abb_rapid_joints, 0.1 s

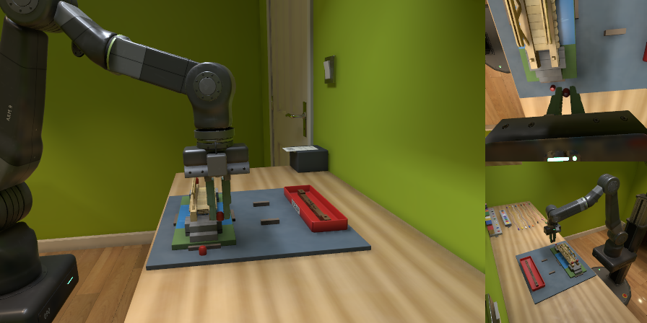R joints 11 31 78 0 70 -101, 544 -163 930, 1 0 -100, 100 0 1, 13. Torso joints 348. Base. Camera 529 -765 1148, 10 97 -21, 99 -11 -4
MoveAbsJ [11.3,31.4,78.2,0.1,70.0,-101.2], vmax, fine, tool0;
g_MoveTo 13.2;
Set_torso [348.0];
Set_base [0.0,0.0,0.0];

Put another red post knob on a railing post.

MoveAbsJ [6.8,28.0,80.3,0.1,71.5,-96.7], vmax, fine, tool0;
g_MoveTo 0.0;
Set_base [-0.1,0.0,0.0];
